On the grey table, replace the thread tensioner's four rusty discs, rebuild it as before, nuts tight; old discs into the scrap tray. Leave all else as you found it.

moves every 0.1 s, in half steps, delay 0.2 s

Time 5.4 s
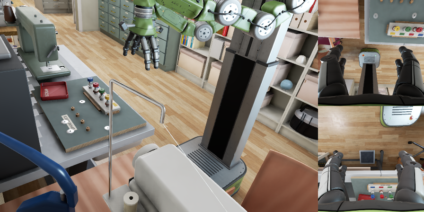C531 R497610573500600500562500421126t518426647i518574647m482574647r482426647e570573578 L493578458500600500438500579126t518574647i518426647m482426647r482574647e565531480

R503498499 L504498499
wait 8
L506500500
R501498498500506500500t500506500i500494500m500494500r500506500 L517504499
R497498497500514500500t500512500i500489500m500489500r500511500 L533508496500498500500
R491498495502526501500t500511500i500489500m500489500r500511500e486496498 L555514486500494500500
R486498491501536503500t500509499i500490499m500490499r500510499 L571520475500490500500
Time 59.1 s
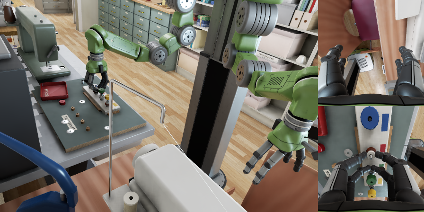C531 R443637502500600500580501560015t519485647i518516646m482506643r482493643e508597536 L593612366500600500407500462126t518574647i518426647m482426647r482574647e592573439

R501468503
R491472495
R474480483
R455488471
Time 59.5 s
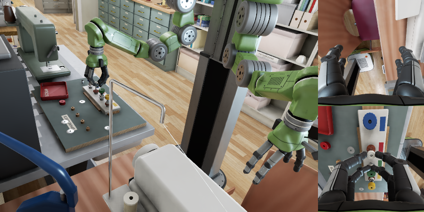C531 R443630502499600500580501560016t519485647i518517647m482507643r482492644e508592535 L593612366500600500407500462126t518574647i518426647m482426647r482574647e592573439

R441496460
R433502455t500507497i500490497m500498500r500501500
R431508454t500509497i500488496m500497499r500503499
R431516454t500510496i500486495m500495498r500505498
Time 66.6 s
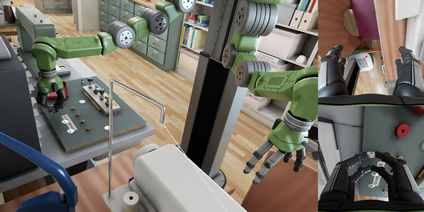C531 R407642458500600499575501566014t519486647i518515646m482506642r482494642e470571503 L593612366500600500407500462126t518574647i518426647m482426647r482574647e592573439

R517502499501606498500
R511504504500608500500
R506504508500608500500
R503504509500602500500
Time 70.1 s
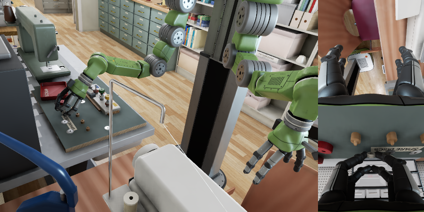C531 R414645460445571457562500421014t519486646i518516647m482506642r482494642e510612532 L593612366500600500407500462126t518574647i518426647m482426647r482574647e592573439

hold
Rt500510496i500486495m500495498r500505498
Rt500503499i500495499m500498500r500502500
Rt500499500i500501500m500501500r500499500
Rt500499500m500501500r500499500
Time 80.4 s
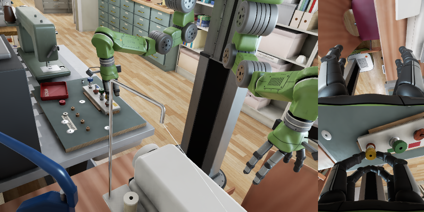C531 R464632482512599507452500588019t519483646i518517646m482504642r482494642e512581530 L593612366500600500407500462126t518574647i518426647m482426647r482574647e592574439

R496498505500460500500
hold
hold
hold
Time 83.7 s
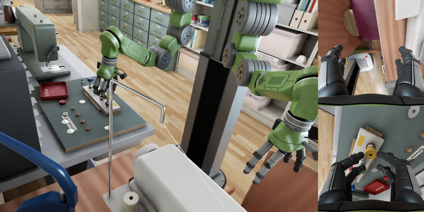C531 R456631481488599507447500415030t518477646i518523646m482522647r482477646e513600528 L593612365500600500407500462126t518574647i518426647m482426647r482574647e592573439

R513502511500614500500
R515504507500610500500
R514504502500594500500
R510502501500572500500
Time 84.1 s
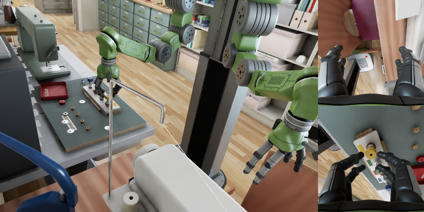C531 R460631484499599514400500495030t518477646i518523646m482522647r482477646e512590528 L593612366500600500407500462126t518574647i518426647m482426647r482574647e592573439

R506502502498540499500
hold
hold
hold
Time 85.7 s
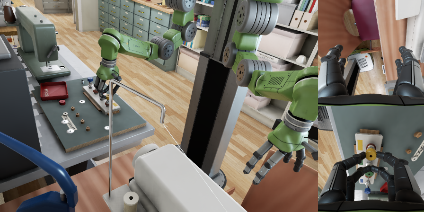C531 R457632482490599510434500424019t518483646i518518646m482505642r482494642e515588530 L593612366500600500407500462126t518574647i518426647m482426647r482574647e592573439

R497498489500394500500t500508497i500488496m500500501r500500501
R502498488500394500500t500506498i500491497m500503501r500497501
R504498489500394500500t500505498i500493498m500504501r500496501
R507498490500394500500t500504499i500495499m500505502r500495502
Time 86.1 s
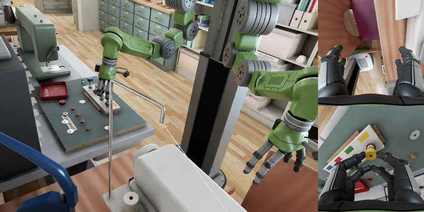C531 R455632479486599499510500400020t518482646i518518646m482506643r482493643e517588533 L593612366500600500407500462126t518574647i518426647m482426647r482574647e592573439

R509500490500392500500t500503499i500496499m500505502r500495502
R511500493500392500500i500497499m500505501r500495501e497500501
R514498496500394500500t500503499m500504501r500496501e494504498
R513498498500394500500t500502499i500497499e492500498
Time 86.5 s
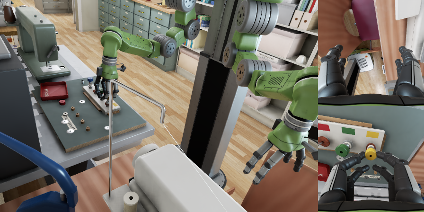C531 R457632476491599489579500439022t519481647i518519646m482512645r482487645e517586534 L593612366500600500407500462126t518574647i518426647m482426647r482574647e592573439

R515500500500392500500t500505498i500494498m500498499r500502499e489498494
R516500503500392500500t500509497i500489496m500492497r500508497e488494492
R515498505501392498500t500511497i500485495m500489496r500511496
R514498509500392500500t500512496i501483494m500489496r500511496e487490489
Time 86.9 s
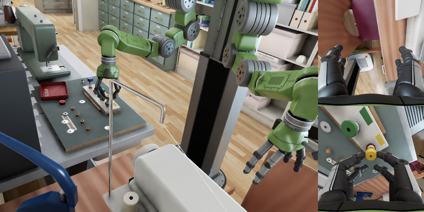C531 R460632475502599486599501515022t519481646i518519646m482513645r482486645e516587534 L593612366500600500407500462126t518574647i518426647m482426647r482574647e592573439

R513498513500392500500t499511496i501486495m500495498r500505498e489498490
R510498514500394500500t499508497i501490496m500501500r500499500e489490490
R508500515500394500500t500506498i501493498m500504502r500496502
R505498516500392500500t500505498i501494498m500505502r500495502e491486489
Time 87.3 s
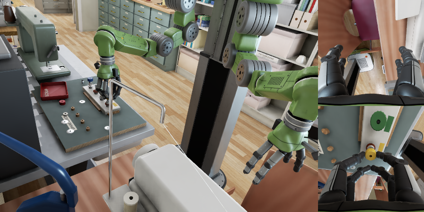C531 R463632477511599492557500582020t518482647i518518646m482506643r482493643e514585532 L593612365500600500407500462126t518574647i518426647m482426647r482574647e592573439

R503498516500392500500t500504499i501496499m500505502r500495502e491496489
R499498516500392500500t500504499i501497499m500505501r500495501e495492490 Le500502500
R497498516500392500500t500503499i501497499m500504501r500496501e496490492 Le501504498
R493500515500396500500i501497499r500497501
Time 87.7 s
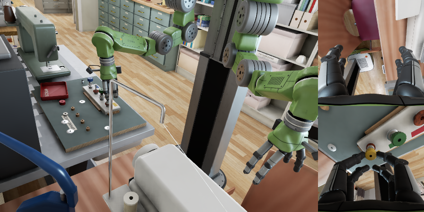C531 R464632480513599503479500598022t519481647i518519646m482511645r482488645e512582530 L593612366500600500407500462126t518574647i518426647m482426647r482574647e592573439

R492498512500410500500t499505499i501494499m500499500r500501500
R495498509500430500500t499508497i501490497m500494498r500506498e501500496
R496500505500460500500t500510497i501487496m500492497r500508497
Rt500507497i501490496m500496498r500504498
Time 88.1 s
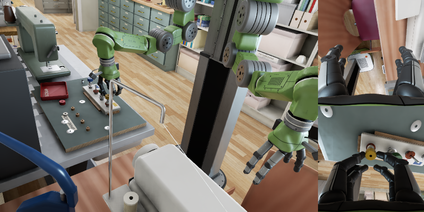C531 R462632483508599511417500555022t518482647i518519647m482512645r482487645e512579529 L593612365500600500407500462126t518574647i518426647m482426647r482574647e592574439

Rt500505498i501492497m500501500r500499500
Rt500504499i501494498m500504502r500496502
Rt500503499i501496499
R501498503500504500500t500501500i500499500m500499500r500501500
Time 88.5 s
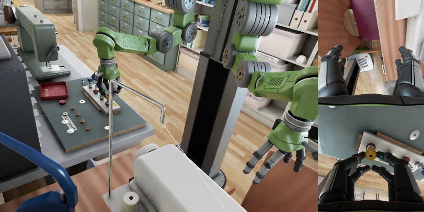C531 R462632483507599512414500550021t518482647i518519646m482509643r482490643e512580529 L593612366500600500407500462126t518574647i518426647m482426647r482574647e592574439

R503498503500508500500t500500499i500501500m500498499r500502499
R504498501500522500500t500499500i500501500
R506498500500538500500t500498500i500501500m500501499r500499499
R507496498500556500500t500497500i500502500m500502500r500498500
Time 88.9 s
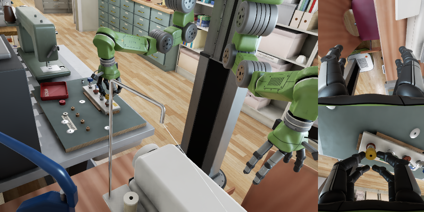C531 R462632483507599512416500555024t518481647i518520647m482509644r482490644e512580529 L593612365500600500407500462126t518574647i518426647m482426647r482574647e592574439

R508496494500576500500t500497500i500503500m500504500r500496500
R505494491500592500500m500504500r500496500
R504494489498602499500i500501500m500508502r500493502e499514504
R504496489498606499500m500508502r500493502e502506507
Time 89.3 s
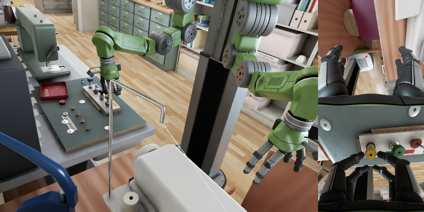C531 R464631481512599507452500588029t518477647i518523647m482512643r482487644e512582529 L593612366500600500407500462126t518574647i518426647m482426647r482574647e592574439

R501498490500608500500m500507502r500493502e506510508 Le500498500
R497500489500608500500m500505502
R495500490500606500500r500497501
R492498491500606500500
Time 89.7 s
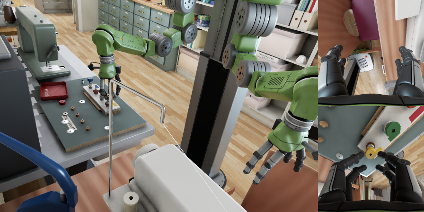C531 R464630478513599496530500595030t518477647i518523647m482520645r482480646e512585530 L593612365500600500407500462126t518574647i518426647m482426647r482574647e592574439

R490500493500608500500m500501500
R487500496500608500500
R488498498500608500500
R487498500500608500500
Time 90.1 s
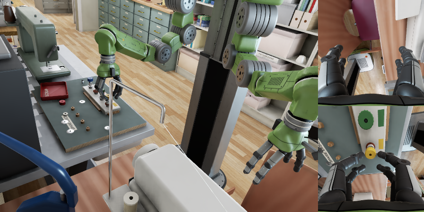C531 R462630476506599487590500544030t518477647i518523647m482522647r482478646e513593531 L593612365500600500407500462126t518574647i518426647m482426647r482574647e592573439

R487500502500606500500
R487500506500606500500e504514499
R489500509500608500500
R490500511500608500500e503502497
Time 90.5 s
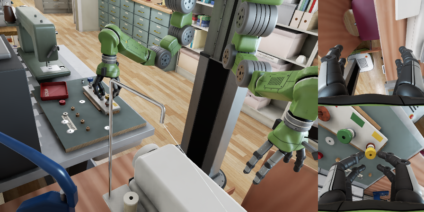C531 R458630475495599487594500465030t518477647i518523647m482522647r482478646e513600531 L593612366500600500407500462126t518574647i518426647m482426647r482574647e592573439

R492498512500606500500e501496496
R493498515500606500500e499494496
R497500516500608500500
R501498517497608501500
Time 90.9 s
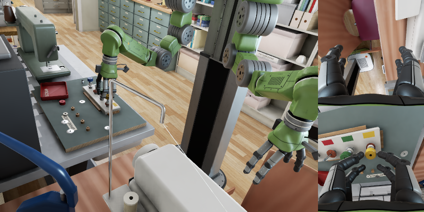C531 R456630478487599495539500408030t518477647i518523647m482522647r482478646e514601530 L593612366500600500407500462126t518574647i518426647m482426647r482574647e592573439

R503500516499606502500
R506500514500606500500
R506498513498606499500
R508498513500606500500
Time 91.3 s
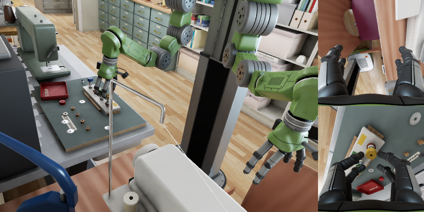C531 R456630481487599506459500409030t518477647i518523647m482522647r482478646e513601529 L593612366500600500407500462126t518574647i518426647m482426647r482574647e592573439

R513500513500606500500
R514502509500608500500
R513504504500604500500
R512504502498590499500
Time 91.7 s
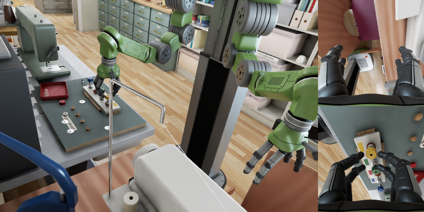C531 R459631484495599513406500467030t518477647i518523647m482522647r482478646e512593528 L593612366500600500407500462126t518574647i518426647m482426647r482574647e592573439

R510504501498570499500
R506502502500538500500
hold
R501500503499502502500
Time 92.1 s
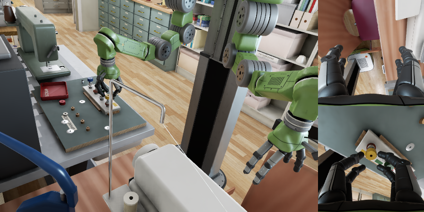C531 R461632483504599513404500526030t518477647i518523647m482522647r482478646e511589528 L593612365500600500407500462126t518574647i518426647m482426647r482574647e592573439

hold
hold
R499498502500496500500t500503500i500497500m500497500r500502500
R497498501500490500500t500505500i500495500m500495500r500505500
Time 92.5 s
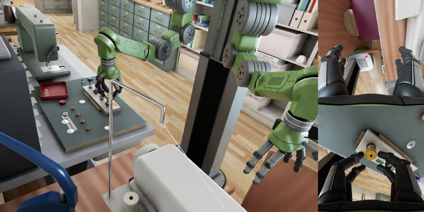C531 R461632484504599513404500529030t518477647i518523647m482522647r482478646e512589528 L593612366500600500407500462126t518574647i518426647m482426647r482574647e592573439

R495498503500478500500t500502500i500498500m500498500r500502500
R495500503500464500500t500511496i500484494m500484494r500516494
R495500503498444499500t500522490i500469485m500470485r500530485
R491498503498424499500t500527486i500463479m500465480r500535480
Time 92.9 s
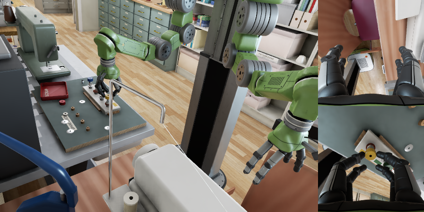C531 R460632484502599514401500517024t518480647i518520647m482519646r482481646e512589528 L593612365500600500407500462126t518574647i518426647m482426647r482574647e592573439

R487498500500404500500t500523489i500466482m500480489r500520489
R487498496500390500500t500521491i500470486m500484493r500516493
R489496494500386500500t500518493i500474489m500488495r500512495
R490498491500384500500t500516494i500477490m500490496r500509496
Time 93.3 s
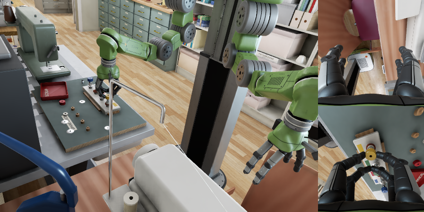C531 R458632483494599512411500455019t519483646i518518646m482505641r482495641e513589529 L593612365500600500407500462126t518574647i518426647m482426647r482574647e592573439

R493498489500384500500t500512496i500481493m500495498r500505498
R495498488500386500500t500509497i500486495m500499500r500501500
R500498487498386499500t500507498i500489497m500502501r500498501
R504498489498384499500t499506498i500492498m500504502r500496502
